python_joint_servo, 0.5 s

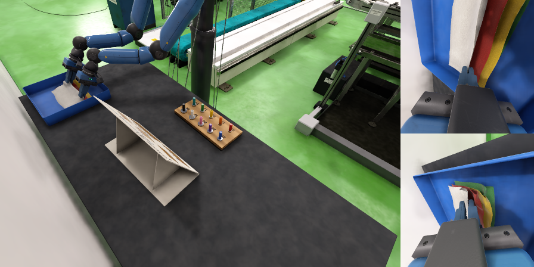R joints -1 20 79 3 -62 84, 694 -198 49, 60 6 -80, -79 -8 -61, 9. L joints -29 29 65 -22 -64 -51, 677 -26 49, 60 6 -80, -79 -8 -60, 2. Torso joints 725. Base. Camera 754 1064 786, -43 -51 -75, -79 61 3
right.servo_j([-0.011, 0.353, 1.381, 0.059, -1.085, 1.468])
right.gripper.move(0.009)
left.servo_j([-0.502, 0.509, 1.137, -0.386, -1.115, -0.895])
left.gripper.move(0.002)
torso.move(0.725)
base.move(0.000, 0.000, 0.000)

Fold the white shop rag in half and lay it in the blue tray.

right.servo_j([-0.011, 0.354, 1.382, 0.059, -1.086, 1.468])
right.gripper.move(0.030)
left.servo_j([-0.502, 0.509, 1.138, -0.386, -1.116, -0.896])
left.gripper.move(0.030)
